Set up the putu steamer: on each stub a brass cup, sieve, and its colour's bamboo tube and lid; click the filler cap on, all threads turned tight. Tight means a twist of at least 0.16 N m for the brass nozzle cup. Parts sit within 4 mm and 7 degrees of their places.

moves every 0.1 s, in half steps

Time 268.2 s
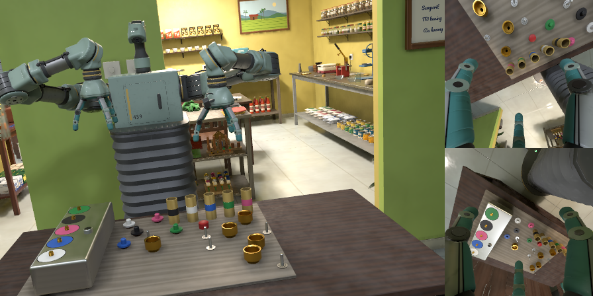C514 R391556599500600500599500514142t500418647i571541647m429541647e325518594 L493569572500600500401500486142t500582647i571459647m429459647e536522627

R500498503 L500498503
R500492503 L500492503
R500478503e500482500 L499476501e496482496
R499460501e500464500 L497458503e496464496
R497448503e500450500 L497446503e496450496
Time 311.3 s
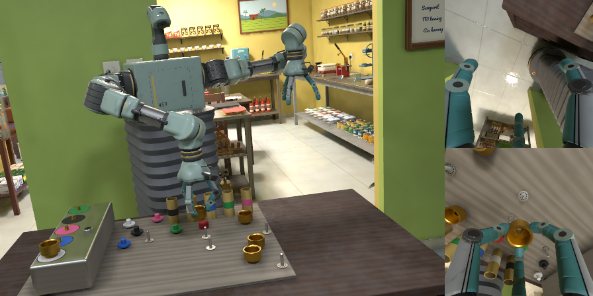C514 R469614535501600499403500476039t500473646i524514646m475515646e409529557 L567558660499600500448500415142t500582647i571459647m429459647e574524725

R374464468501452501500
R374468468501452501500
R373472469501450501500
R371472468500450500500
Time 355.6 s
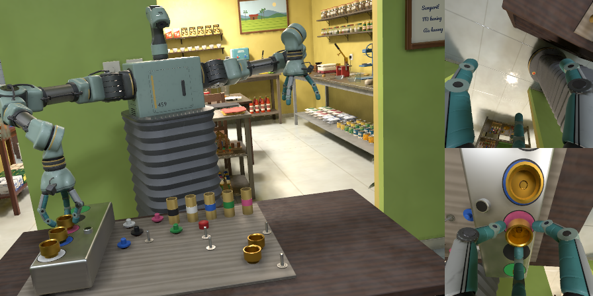C514 R377610529500600500403500523052t500466647i529517646m470517646e331528578 L567558660499600500448500415142t500582647i571459647m429459647e574524725

R499496501500370500500
R499498501500370500500
R499496501500370500500
R499498501499370499500
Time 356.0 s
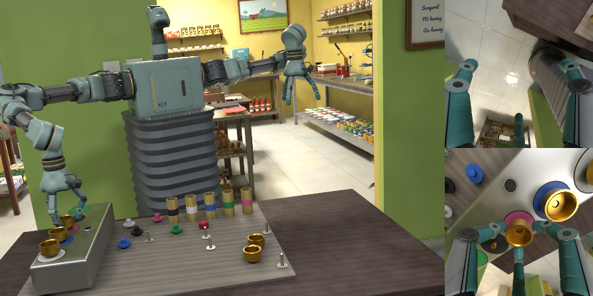C514 R377610529500600500415500447052t500466647i529517646m470517646e331527578 L567558660499600500448500415142t500582647i571459647m429459647e574524725

R500498503499370499500e507488496
R500498503500372500500
R499496501500372500500
R499496501500372500500
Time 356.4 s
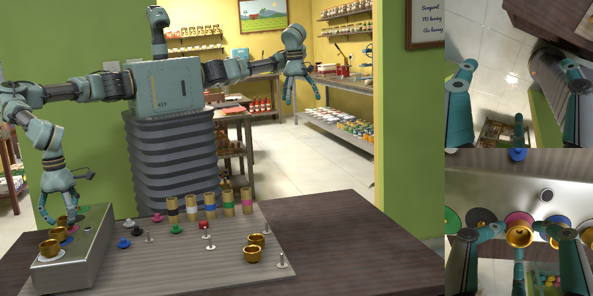C514 R377610529500600500469500405052t500466647i529517646m470517646e331525577 L567558660499600500448500415142t500582647i571459647m429459647e574524725

R499498501500378500500
R499498501500414500500
R499498501500456500500
hold
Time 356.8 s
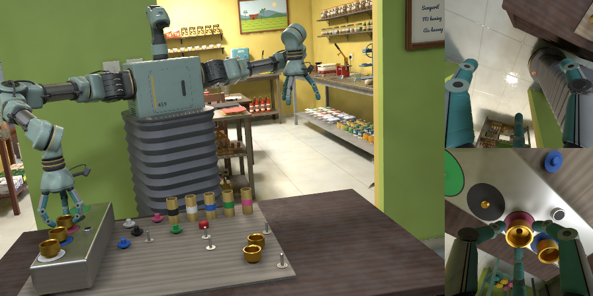C514 R377610529500600500525500403052t500466647i529517646m470517646e332525577 L567558660499600500448500415142t500582647i571459647m429459647e574524725

hold
hold
R500498503500504500500t500505500i497498500m503498500
R500498503500514500500i496498500m504498500
R500498503500550500500t500505500i496498500m504498500
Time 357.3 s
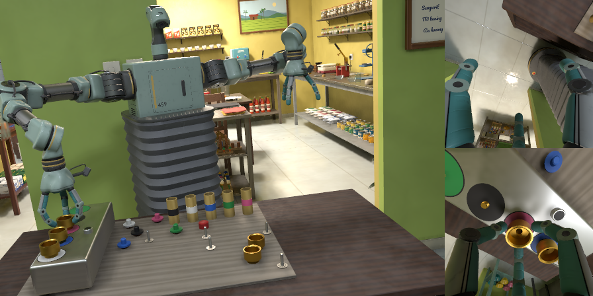C514 R377610529500600500523500403046t500470647i527516646m472516646e332525577 L567558660499600500448500415142t500582647i571459647m429459647e574524725

R499498501500588500500t500503500i496498500m504498500
R499498501500616500500t500504499i496497499m504497499
R499498501500626500500t500510496i488493495m512492495
R499498501500628500500t500516493i481489491m519488491e500504500
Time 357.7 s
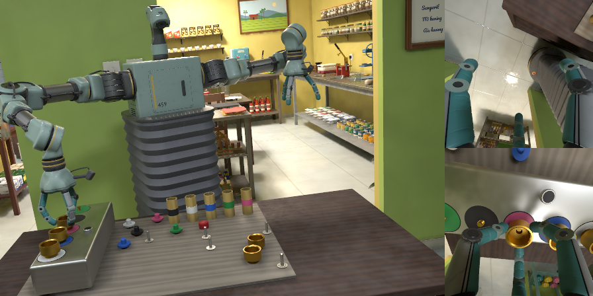C514 R377610529500600500463500407042t500472647i526514646m475515646e331526577 L567558660499600500448500415142t500582647i571459647m429459647e574524725

R497498503500628500500i481490491
R499496501500630500500t500516494i481490491
R497496503500630500500
R497496503500630500500i481490491m518488491
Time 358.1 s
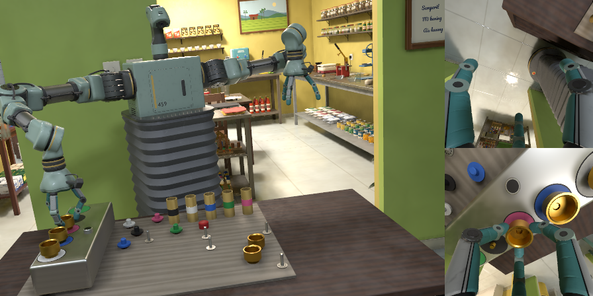C514 R377611529500600500408500461040t500473646i525514646m475515646e331527578 L567558660499600500448500415142t500582647i571459647m429459647e574524725

R497496503500628500500
R499496504500630500500e504504498
R499496504500630500500
R499496504501630501500
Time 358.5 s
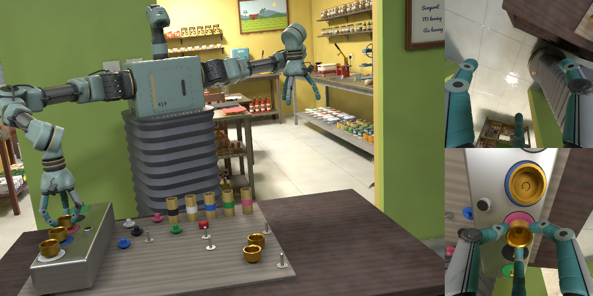C514 R377611529500600500407501537040t500472646i525514646m475514646e330528578 L567558660499600500448500415142t500582647i571459647m429459647e574524726

R499496504501628501500
R499496504501628501500
R499496504500630500500
R499496504500630500500e503504497
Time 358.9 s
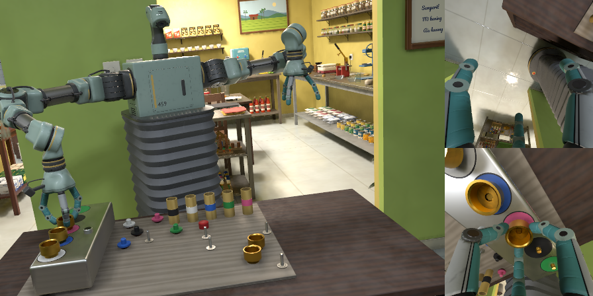C514 R377611529500600500461500592040t500472646i525514646m475514646e330530578 L567558660499600500448500415142t500582647i571459647m429459647e574524726

R499496504500630500500
R499496504501628501500
R499496504501628501500
R499496504500630500500
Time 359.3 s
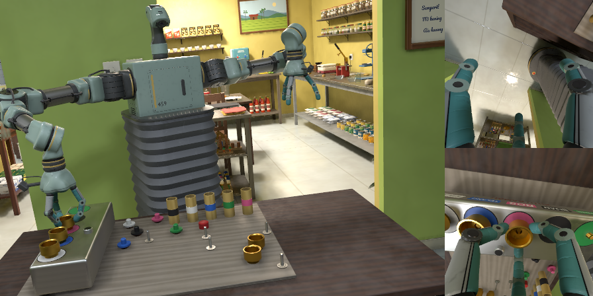C514 R377611529500600500538500593040t500472646i524514646m475514646e330531578 L567558660499600500448500415142t500582647i571459647m429459647e574524726

R499496504500630500500
R499496504500630500500e503506497
R500496503501628499500
R500496503501628499500
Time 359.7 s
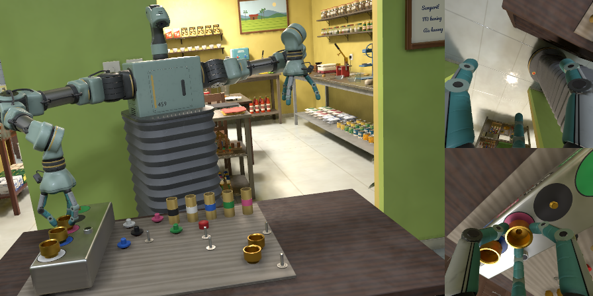C514 R377611529500600500592500538040t500473646i524514645m475514646e330532579 L567558660499600500448500415142t500582647i571459647m429459647e574524725

R500496503500630500500
R500496503500630500500
R500496503500630500500e503502497
R500496503500628500500
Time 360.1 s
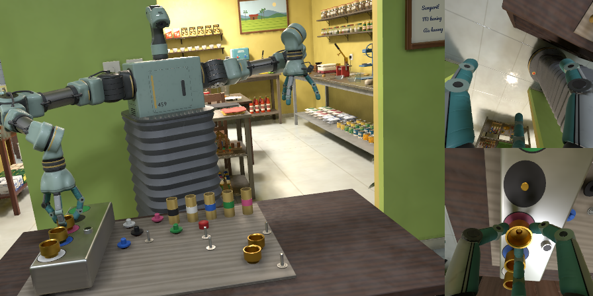C514 R377611529500600500592500461040t500473646i524514646m475514646e330534579 L567558660499600500448500415142t500582647i571459647m429459647e574524725

R500496503500622500500
R500496503500586500500
hold
hold
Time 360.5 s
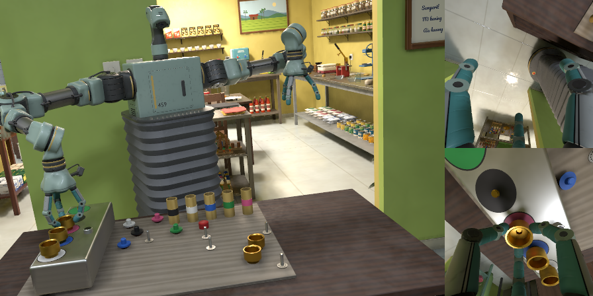C514 R377611529500600501557501418040t500473646i524514646m475514646e330534579 L567558660499600500448500415142t500582647i571459647m429459647e574524725

hold
hold
R499496501499500499500
hold
Rt500508497i491495496m510494496
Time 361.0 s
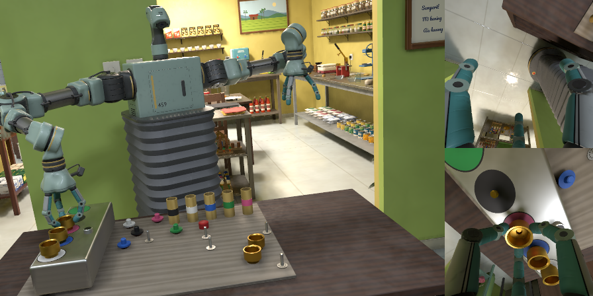C514 R377611529500600500557500418040t500473646i524514646m475514646e329535579 L567558660499600500448500415142t500582647i571459647m429459647e574524725

R499496501500496500500t500500501i499500500m500500501
R499496501500470500500t500498500i501501500m499501500
R499496501500430500500t500497500i502501500m498501500
R500496503500394500500t500497499i503501499m498502499
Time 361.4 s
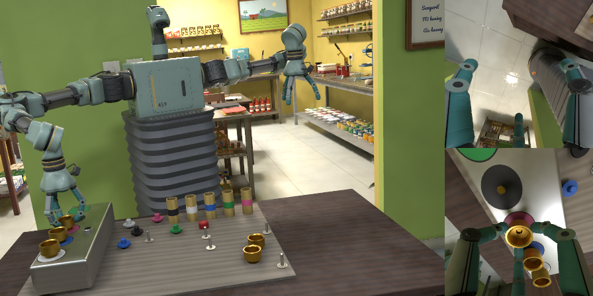C514 R377611529500600500575500434045t500470647i526516646m473515646e330534579 L567558660499600500448500415142t500582647i571459647m429459647e574524725

R500498503500378500500i502501500
R500498503500372500500m499501500
R499498501500370500500t500498500e505490494
R499496501500370500500i501500501
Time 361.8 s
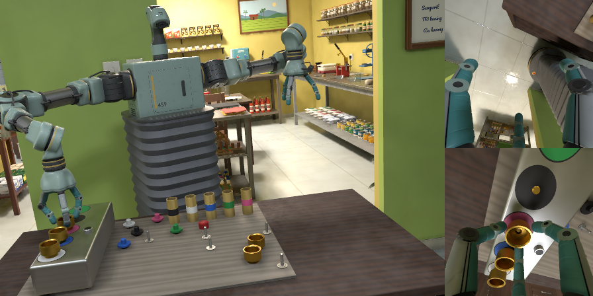C514 R377611529500600500600500506049t500467646i528517646m471517646e330533579 L567558660499600500448500415142t500582647i571459647m429459647e574524725

R499498501500372500500m499500501
R500498503500372500500
R500498503500370500500
R500498503499370499500e505490494
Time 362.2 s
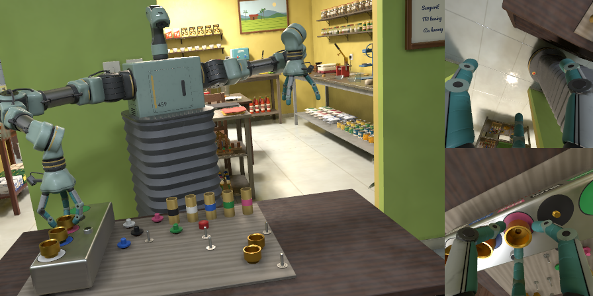C514 R377611529500600500566500575051t500467646i529517647m470517647e330532578 L567558660499600500448500415142t500582647i571459647m429459647e574524725

R499496501499370499500
R499498501500372500500
R499498501500372500500
R500498503500372500500
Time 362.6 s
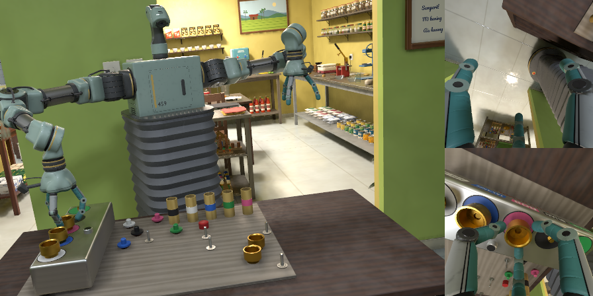C514 R377611529500600500493500600051t500467646i529517647m470517647e330530578 L567558660499600500448500415142t500582647i571459647m429459647e574524726

R500496503500370500500i501500500
R500498503500370500500
R499498501500370500500e505488494 Le501500496
R499498501500372500500
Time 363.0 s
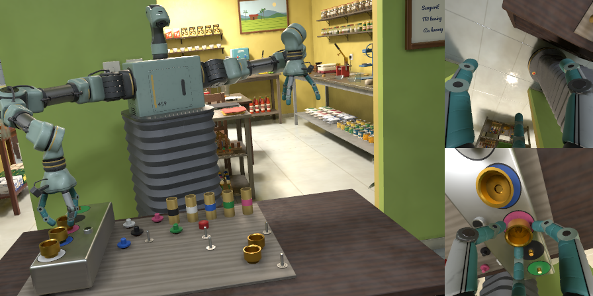C514 R377611529500600500424500565051t500467646i530517647m470517647e331529578 L567558660499600500448500415142t500582647i571459647m429459647e574524725

R499496501499372499500
R500496503499372499500
R499498501500370500500
R499498501500370500500
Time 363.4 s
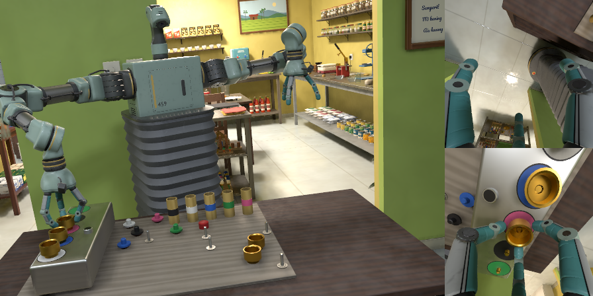C514 R377611529500600500400500492051t500467646i530517647m470517647e331528578 L567558660499600500448500415142t500582647i571459647m429459647e574524725

R499498501500370500500
R499496501500372500500e507488496
R499496501500372500500
R500498503500372500500
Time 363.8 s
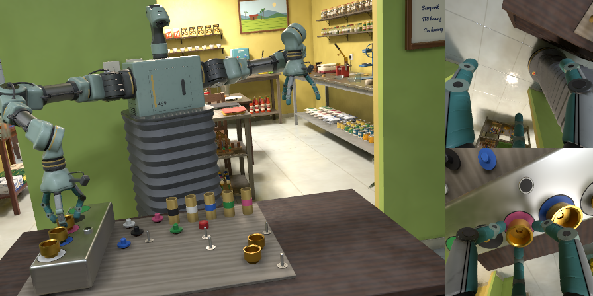C514 R377610529500600500435500424051t500467646i530517647m470517647e331526577 L567558660499600500448500415142t500582647i571459647m429459647e574524725

R499498501500370500500
R499498501500370500500
R499496501500370500500
R500498503500394500500
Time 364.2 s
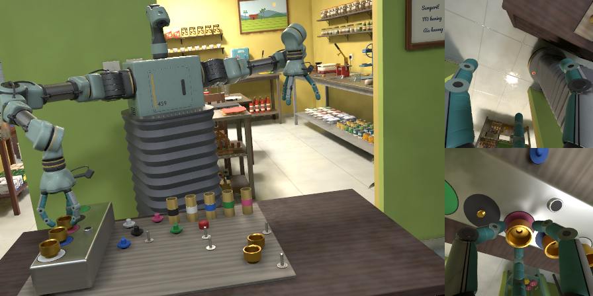C514 R377611529500600500508500400051t500467646i530517647m470517647e332525577 L567558660499600500448500415142t500582647i571459647m429459647e574524726

R500498503500436500500
hold
hold
hold
hold
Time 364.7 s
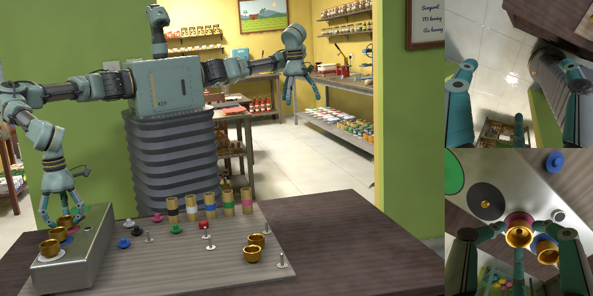C514 R377611529500600500527500404051t500467646i530517647m470517647e332525577 L567558660499600500448500415142t500582647i571459647m429459647e574524726

R499498501500504500500t500504501i495498500m505497500
R499498501500514500500
R499498501500550500500t500504500i496497500m505497500e504494498
R500496503500588500500i498498499m503499499
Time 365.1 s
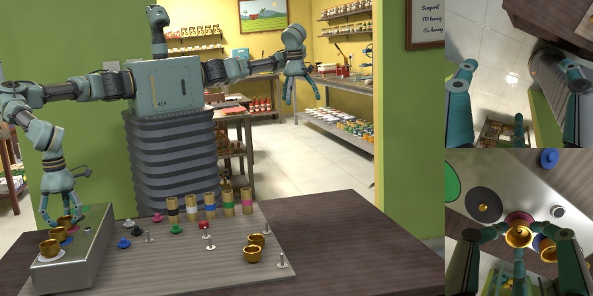C514 R377611529500600500517500401044t500470647i526515647m474515647e332525577 L567558660499600500448500415142t500582647i571459647m429459647e574524725

R500496503500616500500t500507497i491495496m509495496
R500496503500626500500t500513495i483492493m517490492
R499496501499630499500t500516494i479489491m521486490
R499496501499630499500m520487490
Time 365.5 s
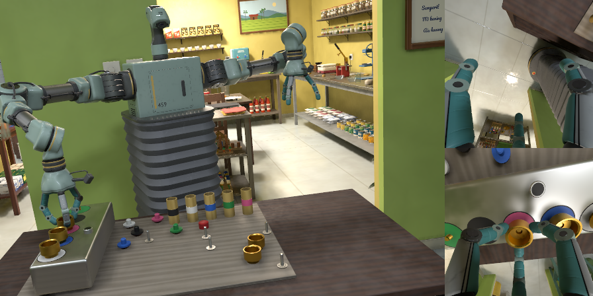C514 R377611529500600500438500421040t500472646i525513646m476514646e331526577 L567558660499600500448500415142t500582647i571459647m429459647e574524725

R499496504500630500500i480490491
R499496504500630500500
R499496501500630500500
R497496503500630500500e504500498
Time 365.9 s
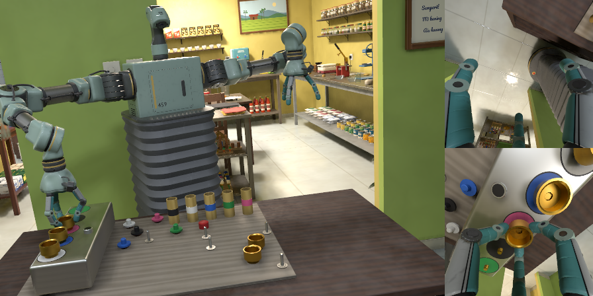C514 R377611529500600500401500489040t500472646i525513646m476514646e331528578 L567558660499600500448500415142t500582647i571459647m429459647e574524725

R499496504500628500500
R499496504500628500500
R499496504500630500500
R499496504500630500500
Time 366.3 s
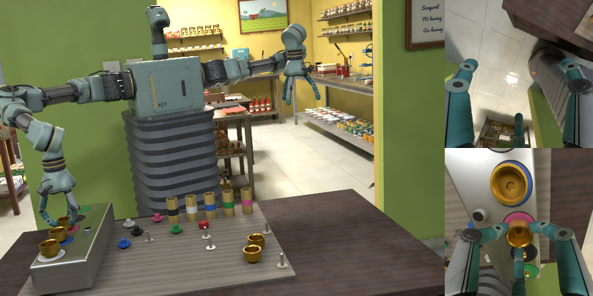C514 R377611529500600500422500562040t500472646i525513646m476514646e331529578 L567558660499600500448500415142t500582647i571459647m429459647e574524725

R499496504501630501500
R499496504501630501500
R499496504500630500500i480492491m519488491
R499496504500630500500
